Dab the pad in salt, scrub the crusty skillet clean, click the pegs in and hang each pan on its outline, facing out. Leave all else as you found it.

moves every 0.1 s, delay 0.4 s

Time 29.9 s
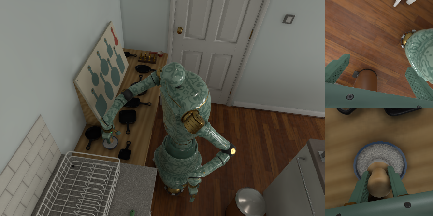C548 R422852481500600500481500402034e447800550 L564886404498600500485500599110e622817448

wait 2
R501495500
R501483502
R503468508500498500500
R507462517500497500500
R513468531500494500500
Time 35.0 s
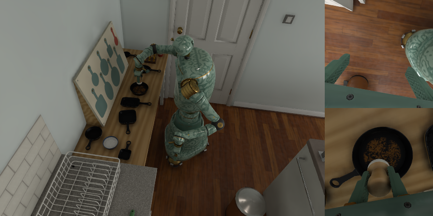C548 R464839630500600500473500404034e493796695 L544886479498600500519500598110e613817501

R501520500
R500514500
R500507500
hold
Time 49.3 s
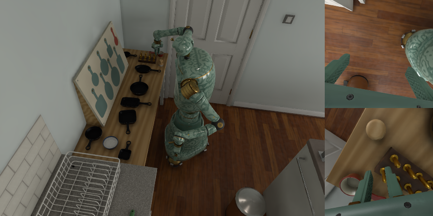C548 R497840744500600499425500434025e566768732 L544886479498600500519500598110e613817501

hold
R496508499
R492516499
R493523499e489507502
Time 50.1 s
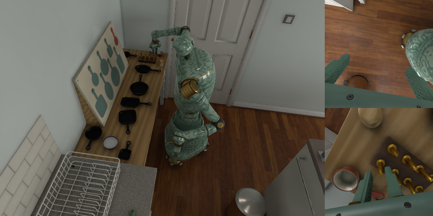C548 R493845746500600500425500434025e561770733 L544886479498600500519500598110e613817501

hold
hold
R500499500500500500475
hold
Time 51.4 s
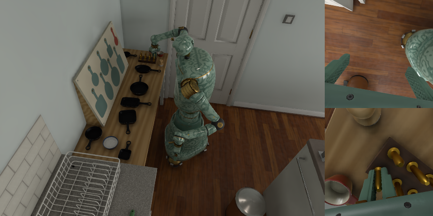C548 R493852746500600500425500434011e560770733 L544886479498600500519500598110e613816501

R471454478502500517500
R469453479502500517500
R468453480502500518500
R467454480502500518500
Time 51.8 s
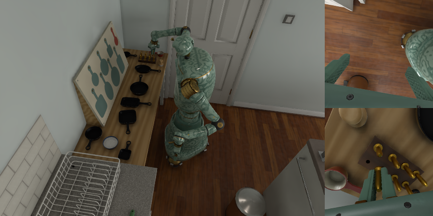C548 R485836740484599503426490434011e566769733 L544886479498600500519500598110e613817501

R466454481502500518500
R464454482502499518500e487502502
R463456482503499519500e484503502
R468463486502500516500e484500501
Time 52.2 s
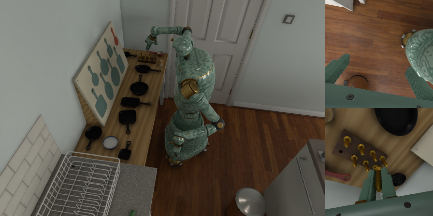C548 R472816731460591506430474434012e566769732 L544886479498600500519500598110e613817501

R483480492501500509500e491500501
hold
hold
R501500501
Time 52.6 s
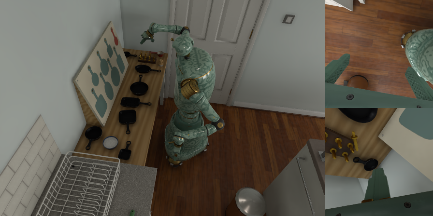C548 R457797723438578509439459432000e560770733 L544886479498600500519500598110e613817501

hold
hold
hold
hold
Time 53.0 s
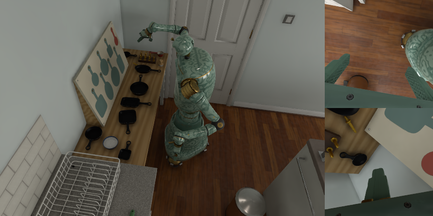C548 R454794722434575509441457432000e559770733 L544886479498600500519500598110e613816501

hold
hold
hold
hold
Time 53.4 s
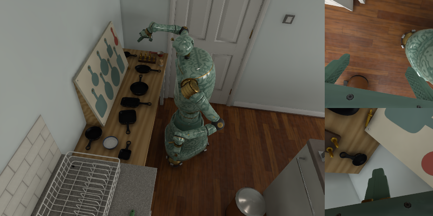C548 R454794722434575509441457432000e559770733 L544886479498600500519500598110e613816501

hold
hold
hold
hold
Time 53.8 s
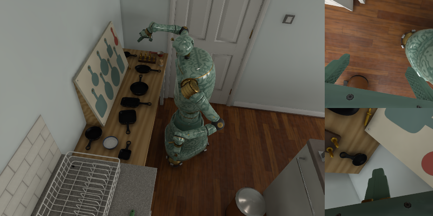C548 R454794722434575509441457432000e559770733 L544886479498600500519500598110e613816501

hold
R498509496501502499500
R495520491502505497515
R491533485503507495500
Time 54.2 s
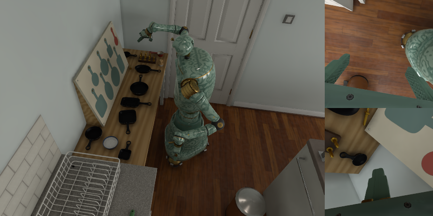C548 R454794722434575509441457432000e559770733 L544886479498600500519500598110e613816501

R488541482503509493517
R488547479504511492500
R488548478504512492500
R488550478503511492500
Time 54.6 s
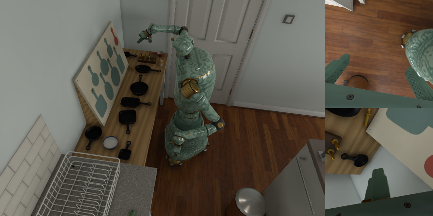C548 R453800720437576513437460434015e555769733 L544886479498600500519500598110e613816501

R487550481502511492500
R487549484502510492500e454509485
R488546486502509493500e458509483
R491535490502506495500
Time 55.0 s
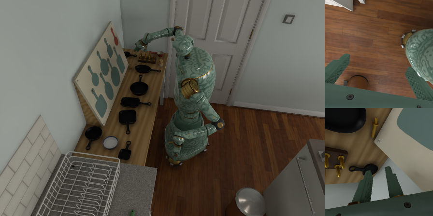C548 R448820711450582527423471443026e536770731 L544886479498600500519500598110e613816501

R494524493501504497500
R497511497500502498500
hold
hold
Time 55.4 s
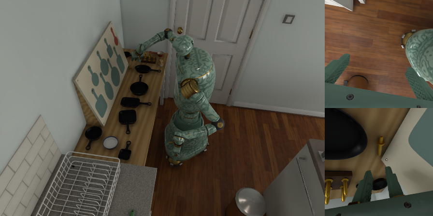C548 R442841704463586536413482454026e519775725 L544886479498600500519500598110e613816501

hold
hold
hold
R497506502
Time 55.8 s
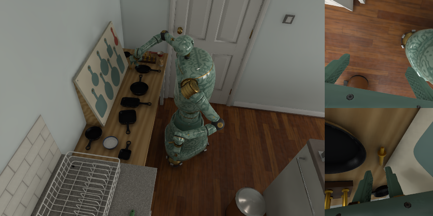C548 R441845703467587537411485456026e516776723 L544886479498600500519500598110e613816501

R493513504
R490520506
R489522508500499500500
R490520508
R492516507
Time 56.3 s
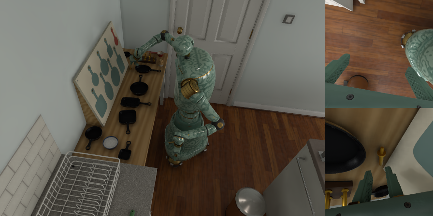C548 R440847704467587537412485456026e515777722 L544886479498600500519500598110e613816501

R494514505
R496513505
R496511504
R497509502
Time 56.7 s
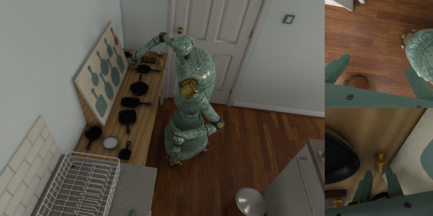C548 R436856707467587537412485455026e512780720 L544886479498600500519500598110e613816501

R499506502
hold
hold
R499503502
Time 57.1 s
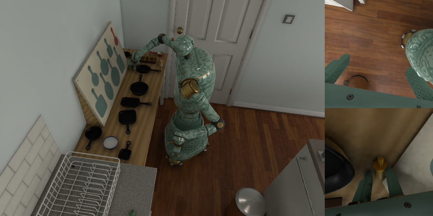C548 R434860709466587537412485455026e511782719 L544886479498600500519500598110e613816501

R499500501499500501474
hold
hold
hold
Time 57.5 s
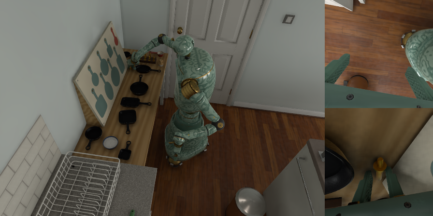C548 R434860709467587537412485455026e511782719 L544886479498600501519500598110e613817501

hold
hold
R501499500
R503495499
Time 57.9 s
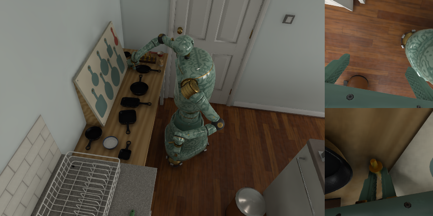C548 R433860709466587536412484455011e511782719 L544886479498600500519500598110e613817501

R504490496
R506484494
R507482493
R506484494
R504488495
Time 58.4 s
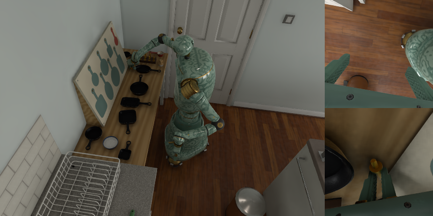C548 R434859709466587536412484456011e512781720 L544886479498600500519500598110e613816501

R502494497
hold
hold
hold
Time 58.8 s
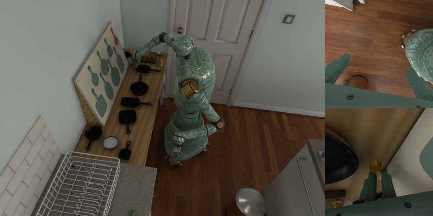C548 R437853706466587536412484455011e514779721 L544886479498600500519500598110e613816501

R502498497501496500500
R503497492501492500500
R505495487500488500500e506496504
R506495483500484499500e507494505
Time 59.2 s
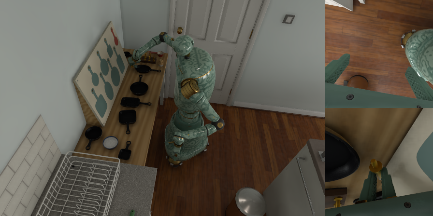C548 R437852705466587536412484455011e514779721 L544886479498600500519500598110e613816501

R506495482500482499500
R506495481501481499500
R506495481501480499500
R507495481501480499500
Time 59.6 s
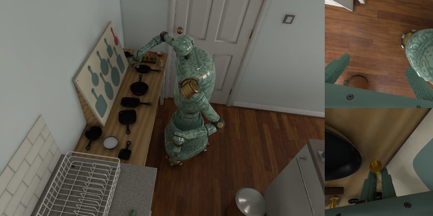C548 R439850700461587531421485441011e516777723 L544886479498600500519500598110e613817501

R507495481500481500500
R507496481500481500500
R506497481501481499500
R506497481501480499500
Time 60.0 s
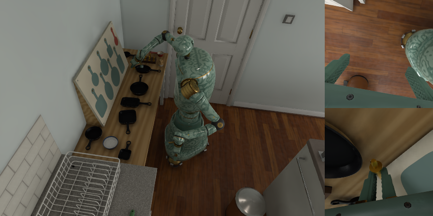C548 R441848692455587519441487421011e520777725 L544886479498600500519500598110e613817501

R506497482501480500500
R507497482500481500500
R507497482500481499500
R507498482501481499500
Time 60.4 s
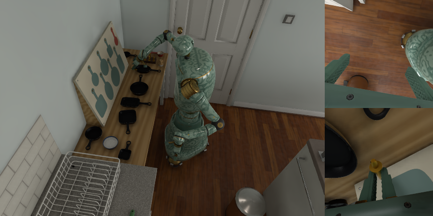C548 R444847684451587507465488407011e522776726 L544886479498600500519500598110e613817501

R506498482501481500500
R507498482501481500500
R507498483501480500500
R507499483501480500500e499496500
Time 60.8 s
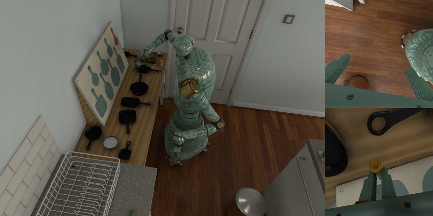C548 R447846677452587494493489401011e524776727 L544886479498600500519500598110e613817501

R506499483501481500500
R506499483501481500500
R507499483501480500500
R507499484501480501500
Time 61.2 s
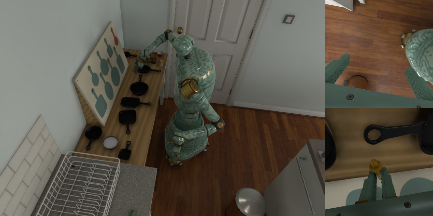C548 R450845669455587481522490403011e524775727 L544886479498600500519500598110e613817501

R507499484500480501500
R507500484500481500500
R507500484501481500500
R506500484501481500500
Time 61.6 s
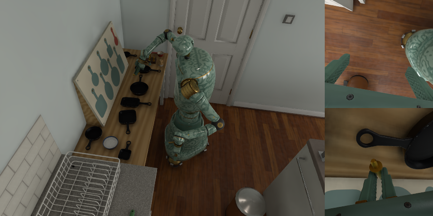C548 R452845662461587470548492413011e523775727 L544886479498600500519500598110e613817501

R507499484501480501500
R507499485501480501500
R507500485501481500500
R506500485500481500500
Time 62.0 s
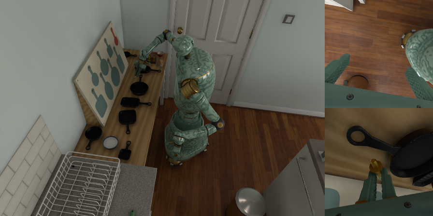C548 R455845655471588461571492430011e520775725 L544886479498600500519500598110e613817501

R506500485500480501500
R507500485500480501500
R507500486500481501500e488500492
R507499486500481501500e487499491
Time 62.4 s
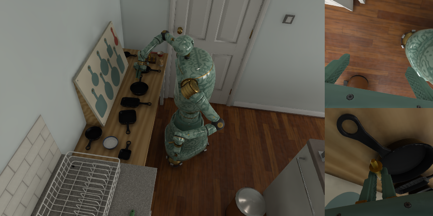C548 R458845649482588455588494453011e516776723 L544886479498600500519500598110e613817501

R507499486501481501500
R507500486501481501500
R507500486500480501500
R507499486500480501500
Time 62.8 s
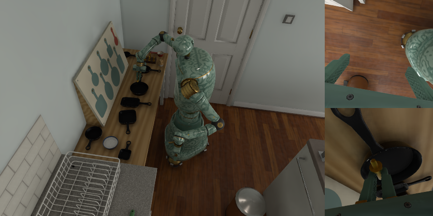C548 R460845643494587452598495480011e511777720 L544886479498600500519500598110e613816501

R507499486500481501500
R506499486500481500500
R507499486500481500500
R507499486500481501500
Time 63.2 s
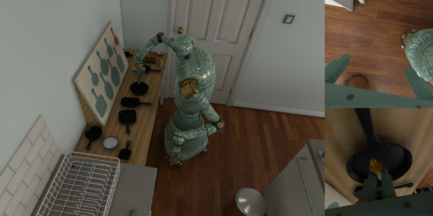C548 R463845637507588452600497509011e506778716 L544886479498600500519500598110e613816501

R506499486500481501500
R506498487500481501500
R506498487500481501500
R506498487499481501500e485498483
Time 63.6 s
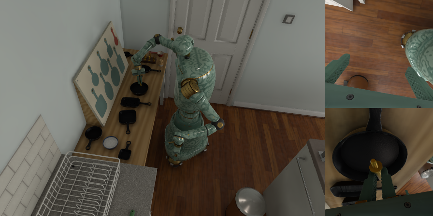C548 R466845631519588456593498537011e500779710 L544886479498600500519500598110e613816501

R507498487499481500500e485498482
R506497488500483500500
R505498490500487501500
R503499494500491501500
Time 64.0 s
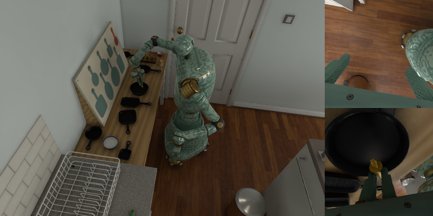C548 R469844625530588462579499561011e493780703 L544886479498600500519500598110e613816501

R502499497
hold
R500499500500500500500
hold
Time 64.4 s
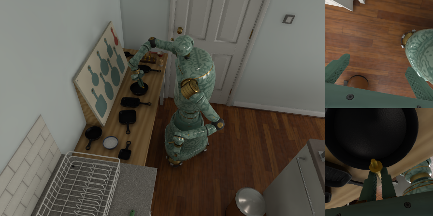C548 R471844621536588469565500576011e489780697 L544886479498600500519500598110e613817501

hold
B497494494
B492485485
B486474475
R502499503499500500500 B482467468
B479462463
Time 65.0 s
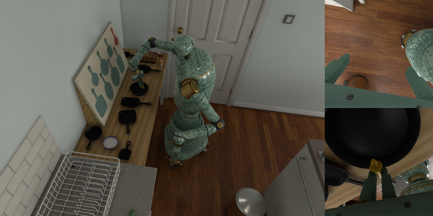C548 R471844621537588469564500577011e490780698 L544886479498600500519500598110e613817501

B479462462
R500500500 B481465465
R500500500 B484471472
B489480481
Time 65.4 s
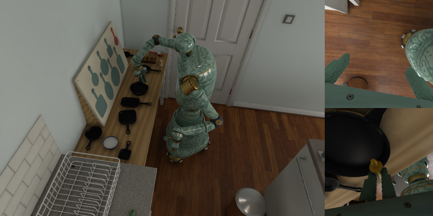C548 R479844641534588466570500572011e506780719 L541886494498600501526500596110e611817512

B495491491
hold
hold
hold
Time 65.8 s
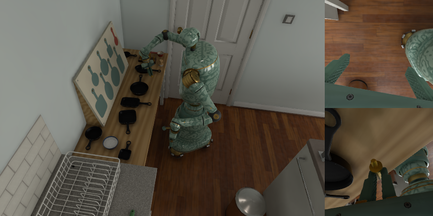C548 R491844664531588463576500565011e523780737 L539885512498600501535500594110e610817522

hold
hold
hold
R501509500
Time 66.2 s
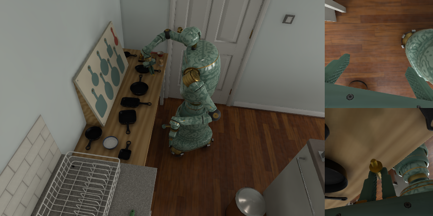C548 R492844665531588463577500564011e524780738 L538886513498600501536500593110e610817522

R501518501
R501525501
R500527501
R501523500
